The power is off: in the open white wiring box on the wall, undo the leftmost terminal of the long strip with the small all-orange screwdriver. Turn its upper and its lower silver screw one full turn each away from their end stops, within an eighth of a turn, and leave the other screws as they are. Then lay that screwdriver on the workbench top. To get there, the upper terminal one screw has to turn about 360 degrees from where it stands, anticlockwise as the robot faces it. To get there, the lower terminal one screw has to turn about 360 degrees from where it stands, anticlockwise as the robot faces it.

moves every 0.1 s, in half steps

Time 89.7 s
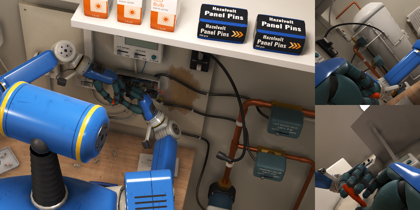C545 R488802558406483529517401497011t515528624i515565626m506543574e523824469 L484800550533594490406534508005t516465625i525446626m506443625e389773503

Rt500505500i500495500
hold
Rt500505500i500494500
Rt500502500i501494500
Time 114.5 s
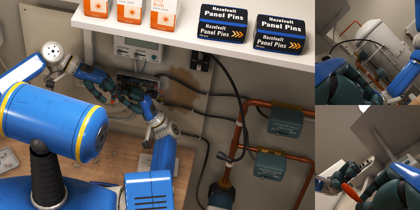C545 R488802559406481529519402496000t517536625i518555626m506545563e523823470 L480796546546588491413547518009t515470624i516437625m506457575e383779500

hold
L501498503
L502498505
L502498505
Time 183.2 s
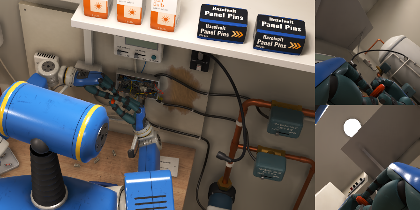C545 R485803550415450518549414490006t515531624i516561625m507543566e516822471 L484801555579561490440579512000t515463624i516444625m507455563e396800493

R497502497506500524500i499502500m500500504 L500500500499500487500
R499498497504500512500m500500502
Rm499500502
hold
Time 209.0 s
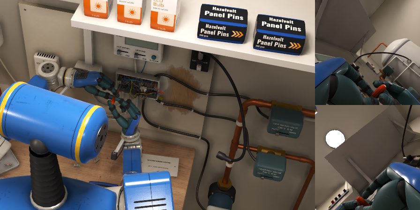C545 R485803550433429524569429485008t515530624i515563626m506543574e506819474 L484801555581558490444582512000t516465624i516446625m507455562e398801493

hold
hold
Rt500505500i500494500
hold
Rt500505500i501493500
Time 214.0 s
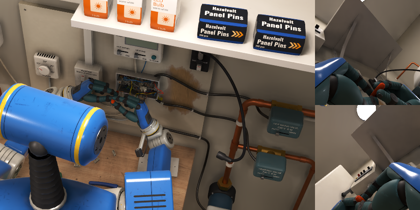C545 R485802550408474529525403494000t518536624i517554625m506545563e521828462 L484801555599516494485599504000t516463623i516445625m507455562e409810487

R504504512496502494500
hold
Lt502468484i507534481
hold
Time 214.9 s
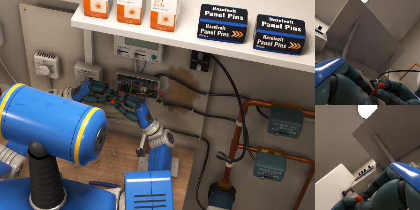C545 R485801550407476530523403494000t518535624i517554625m506545563e522828462 L484802555599513495488599503000t516462623i516444626m507455562e410811486

R504504512498500495500 L503500510497496490500
R504504512497502492500 L503502510496494483500
R504504510497502490500 L503502510495494481500t501469484i507535479
R504504510497502492500 L504502510498494484500
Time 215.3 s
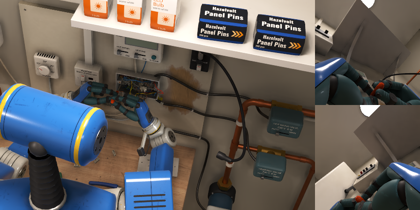C545 R485801550407480530519402495000t518535624i517554625m506545563e523828462 L483802555600504497496600501000t516462623i516444626m507455562e412812485

hold
hold
hold
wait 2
R504504510497500497500 L503498510496498494500
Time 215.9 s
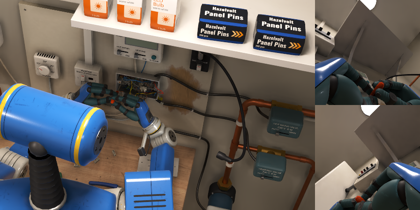C545 R485801550406481530518402495000t518535624i517554625m506545563e523829461 L483802555600501498499600501000t516462623i517443626m507455562e413812485

R504504510496500494500 L503500510496498488500
R504504510497502492500 L504500510495496485500
L504500510497496486500t501470485
R504504510498502495500
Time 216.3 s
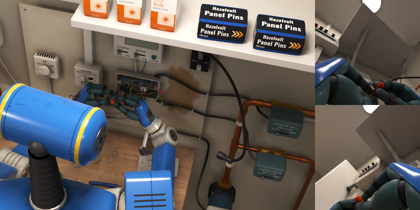C545 R485801550406484530515401496000t518535624i517554625m506545563e524829461 L483802555600494499506600499000t516462623i517443626m507455562e416812484

hold
hold
Rt500536482i506468482
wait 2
R504504510498500495500 L503498510497496492500
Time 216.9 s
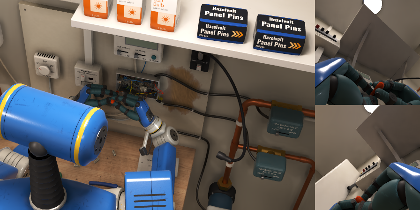C545 R485801550406485530514401496000t517535624i517554625m506545563e525829461 L483802555600493500507600499000t516462623i517443626m507455562e416812484

R504504510497500492500 L503498510496494488500
R506502511496502490500 L503500510495494485500t501471486
R504504510496502490500 L503500510497494486500
R504504510497502490500
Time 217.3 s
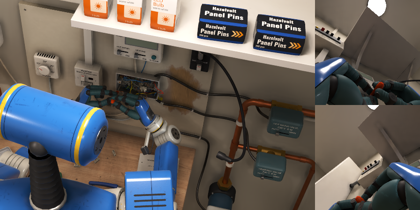C545 R485801550405490530509400497000t517535625i517554625m506545563e526829460 L483802555599486503514599497000t516462623i517443626m507455562e418813483

hold
hold
hold
hold
R504504512498502495500e514496502 L502496512497498497500
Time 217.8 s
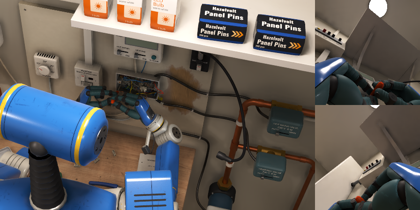C545 R485801550405492530507400497000t517535625i517554625m506545563e527829460 L483802555599485503515599497000t516461623i517443626m507455562e418813483

R504504512497502492500 L503496510498498495500
R506504513496502490500 L503498510
R506504511496500490500 Le498490510
R506504513497502490500 L502498512500500496500
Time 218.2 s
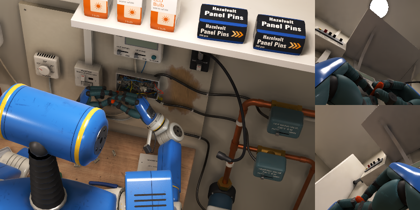C545 R485801550405497530503400498000t517535625i517554625m506545563e530828460 L484802555599483503517599497000t516461623i517443626m507455562e418813483

R504506512498502495500t499536482
hold
hold
hold
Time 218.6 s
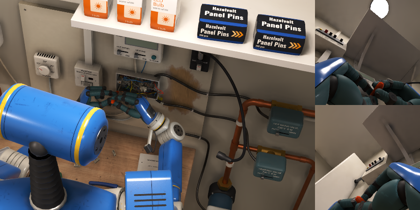C545 R485801550405498530501400499000t517535625i517554625m506545563e530828460 L484802555598483503517598497000t516461623i517443626m507455562e418812484

R504504512497502492500 L503496510498496495500
R504502512496502488500 L503498510497494492500
R506502513495502485500 L503498510497494490500e503502499
R506504513494502487500 L503498510497496492500e501498503
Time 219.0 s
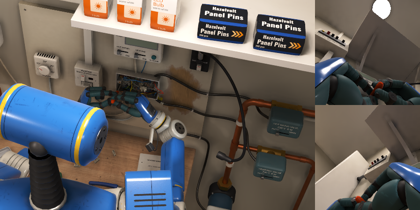C545 R485801550405505530495400500000t517535625i517554625m506545563e533828460 L484802555598479505521598496000t516461623i517443626m507455562e419813483

R504504512497502490500 Lt502472487i507536478e500498504
R504506512498502495500 L502498512498498495500
hold
L502498512499498497500
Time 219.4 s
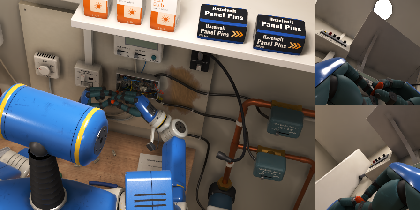C545 R485801550405507530493400501000t517535625i517554625m506545563e534828460 L484802555597478506522597496000t516462623i517443626m507455562e419813483

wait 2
R505506515
L503498514499498497500
R504504517497502492500 L503498514497496492500
R504504517497502486500 L503500514494496487500
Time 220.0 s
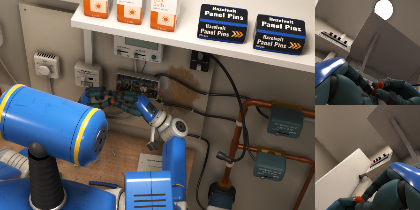C545 R485801550405509530491400501000t517535625i517554625m506545563e534828460 L483802555597476507525597495000t516462623i517443626m507455562e419812484

R505504515496502483500 L504502512494496483500
R507504516496502483500t499537481i506469483 L504502512496494483500
R507506516496502488500 Le509492506
hold
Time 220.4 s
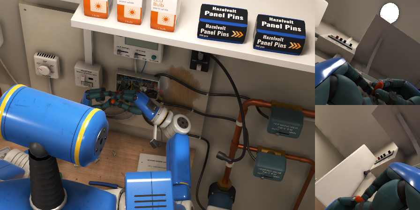C545 R486801550406517530483402502000t517535625i517554625m506545563e538826460 L484802555594469509532595494000t516462623i517443626m507455562e422811484

hold
hold
hold
hold
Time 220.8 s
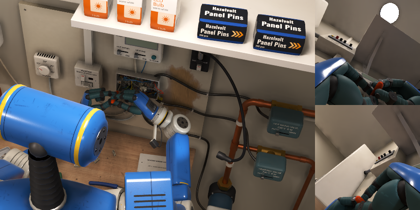C545 R485801550406517530482402502000t517535625i517554625m506545563e538826460 L483802555594469509532595494000t516462623i517443626m507455562e422811484

R505508515499502508500 L501496513501502509500
R506510513501502518500 L502494512503506520500
R504512512503502525500 L500494511507506526500
R503512514505502526500 L498494510506506528500
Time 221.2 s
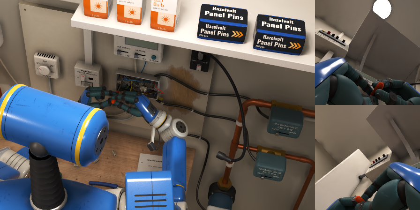C545 R486801550405505530495400500000t517535625i517554625m506545563e534828460 L484802555598482505519598497000t516462623i517444626m507455562e417813484

R502512512505502526500 L499492508506506528500i507537477
R502510512505502526500t499538480i506469482 L501492507506508528500
R504510510502502527500 L502492505508508529500
R504508510504502527500 L503492503507508531500
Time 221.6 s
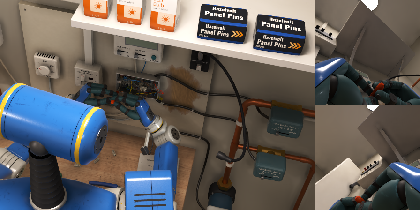C545 R486802550405486529514401497000t516535624i517554625m506545563e526829461 L483802555600502499498600501000t516463623i517444626m507455562e410813485

R503508510504502527500 L503492503505508530500
R503506510503502525500 L502492501504508527500
R503504508502502516500 L502494501503504519500
R503502508
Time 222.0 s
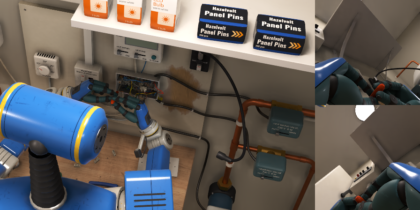C545 R485802550408472529527404494000t516536624i517554625m506545563e520829462 L483802555598518496483598504000t515464624i517445625m507455562e404811487

hold
hold
Lt502476490i505527485
R504500506 L502500501t500492497i501510496
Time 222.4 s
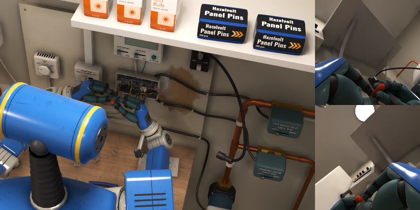C545 R485802550408472529527404494000t516536624i517554625m506545563e520828462 L483802555598518496482598504000t515464624i517445625m507455562e404811486

L499500502t500501500i500499500
Rt500536481 Lt500503500i500497500
R504500506 L499500502501500509500t500504500i500496500
R505500504 L499498502502500516500
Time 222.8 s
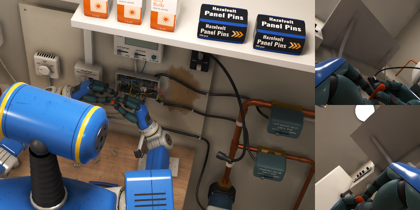C545 R485802550408472529527404494000t516536624i517554625m506545563e520829462 L483802555598519496481598504004t515467624i516442625m507455562e404811487

L501496503504500523500
R502498505 L502494501505502526500i499498500m500500502
L502494501507502531500i499498500m500501507
L504494500506502533500m500501505
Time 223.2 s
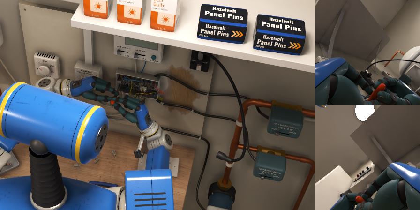C545 R485802550408472529527404494000t515536624i517554625m506545563e520829462 L483802555593536496465593508007t515469624i515439625m507456565e398808488

L504494500505502535500t500500501i500499500m500503505
L504492500505502535500m499500505
L504492501507502537500m499500505
L506492500506504539500
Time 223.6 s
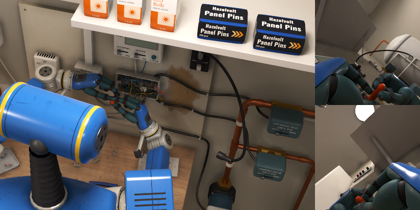C545 R485802550408472529527404494000t515536624i517554625m506545563e520829462 L483801555580560497441580513007t515469625i516438625m506457572e393802492

L506492500503504540500m500500502
L508494501503504540500
L508494501503504540500
L508494501503504540500m500499501e503436529
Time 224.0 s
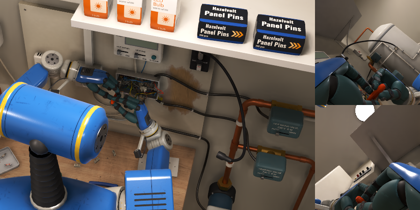C545 R485802550408472529527404494000t515536624i517554625m506545563e520829462 L484801555564577496425564516007t515469625i516438625m506457574e391792497

L506494502501504539500e506432528
L506496500502504538500
L506496500503502536500
L506496500505500535500
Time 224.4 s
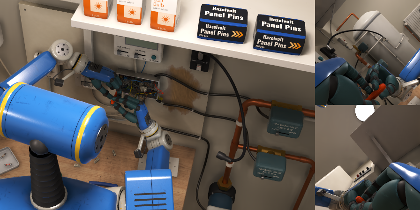C545 R485802550408472529527404494000t515536624i517554625m506545563e520829462 L484801555540592497410539519007t515469625i516438625m506456574e393780502

L506496500504500532500
L507496499506500528500
L507498499505500526500
L506498500504500521500
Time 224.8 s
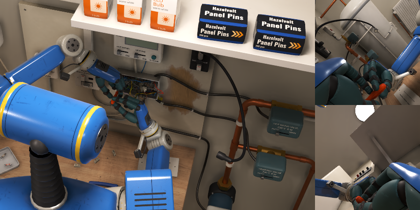C545 R485802550408472529527404494000t515536624i517554625m506545563e520829462 L484801555522598501404521520007t515469625i516438625m506456574e396772504

L504498501503500514500
hold
hold
hold
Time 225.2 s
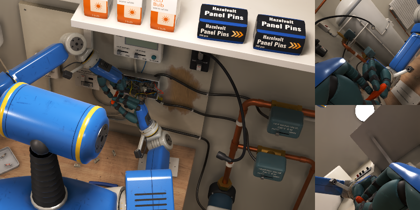C545 R485802550408472529527404494000t515536624i517554625m506545563e520829462 L485801555517598502403517520007t515469625i516438625m506456574e398770505

hold
hold
Rt502537481i506469483 L502500501
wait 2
L501500498
L500502496
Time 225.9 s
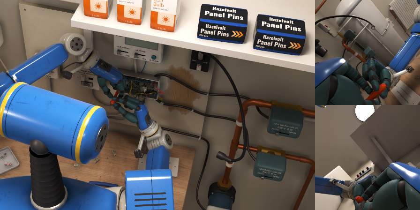C545 R485802550408472529527404494000t515536624i516554625m506545563e520829462 L485801555518598502404517520007t515469625i516438625m506456574e398770505

hold
hold
hold
L502496501
hold
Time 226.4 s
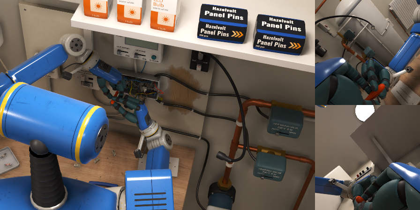C545 R485802550408472529527404494000t515536624i516554625m506545563e520829462 L485801555518598502404517520007t515469625i516438625m506456574e397770505

hold
L500498500
hold
L500498500
hold
Lt500494500i500505500
hold
Lt500494500i501505500
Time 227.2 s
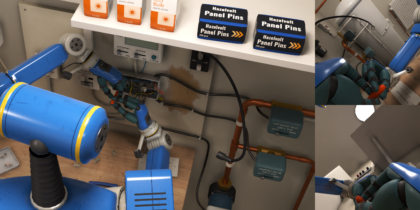C545 R485802550408472529527404494000t515536624i516554625m506545563e520829462 L485801555518598502404517520003t515466625i516440626m506456574e397770505

hold
Lt501487495i502513495m500500498
Lt503474488i505526488m500500497
Lt505465482i507534481m500500497
Lm500500497
Lm500500497
Lm500500497
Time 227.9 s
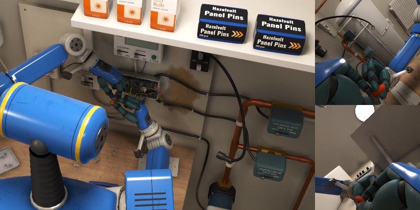C545 R485802550408472529527404494000t515536624i516555626m506545563e520829462 L485801555518598502404517520000t515462624i516444625m506456570e397770505

Lm500500497
hold
Lm500500497
hold
Rt503537480i506469483
Lm500500497
hold
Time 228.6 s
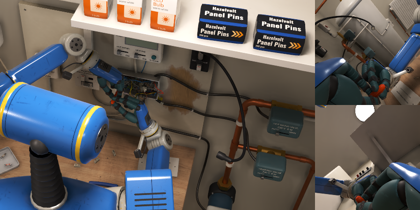C545 R485802550409472529527404494000t516536624i517555626m506545563e520829462 L485801555518598502404517520000t515462624i516444625m506456564e397770505

hold
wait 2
R504498506 L503498503
R503498508 L501498507499500497500
R505498509497502492500e519496506 L500500511498500488500
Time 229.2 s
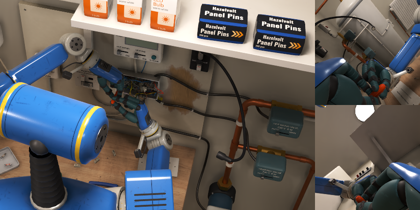C545 R485802550409472529527404494000t516536624i517555626m506545563e520829462 L485801555518598502404517520000t516462624i516444625m507456563e397770505

R504498510495502485500 L498502514496500477500
R504496510495502481500 L496502516496500473500
R504496510496502479500 L497502514495498470500
R503498510496500479500 L495504513495498470500
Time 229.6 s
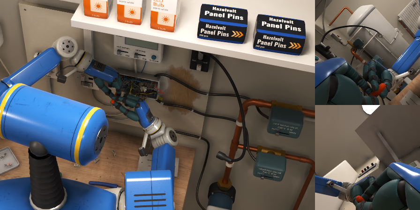C545 R485801550406485530515401496000t516536624i517555626m506545563e525829461 L485801555536593498409536520000t517462624i516444625m507456563e395776503

R504498510494500478500 L495506513496498468500
R504498510494502478500 L497506514496498468500
R505496509496502479500 L497504512494498467500
R504498510496502479500 L497506514494498467500
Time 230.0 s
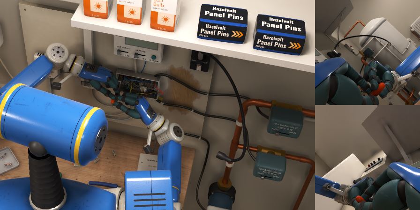C545 R485801550405498530501400499000t516536624i517555626m506545563e530829460 L484801555555584495418555518000t517461624i516443626m507456563e394785501

R503498510495502481500 L497506514495498470500
R503500510497502486500 L499504513497496480500t502468484m500499499
Le499506497
L502502512499498497500
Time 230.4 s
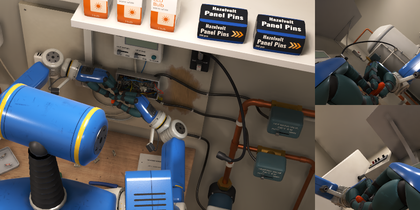C545 R485801550405506531494400500000t517536624i517555626m506545563e533828459 L484801555564577494425564517000t517461624i516442626m507455562e393790498

hold
hold
hold
R504500510497500492500 L502502512499498491500
R503498510495500485500 L501504513498498484500t502469484i507535480
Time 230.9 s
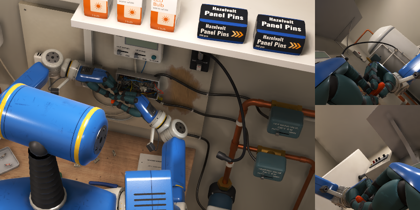C545 R485801550405508530492400501000t517536624i517555626m506545563e533828459 L484801555566575493426566517000t517461624i516442626m507455562e393790498

R503498510495502481500 L501504513496498479500
R503498510496502479500 L501504513496498479500
R504500512496502479500 L502504512496498477500
R504500512495502481500 L502504512496496479500
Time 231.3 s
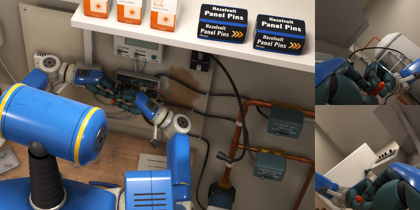C545 R485801550407519530481402503000t517535624i517555626m506545563e538827459 L484801555574567492435574515000t517461623i516442626m507455562e395795497

R502500512494502487500e526490504 L501504513497496486500
R502502512497502492500
Lt502470485i507536479
R507502509 L499502513499498497500t501472486
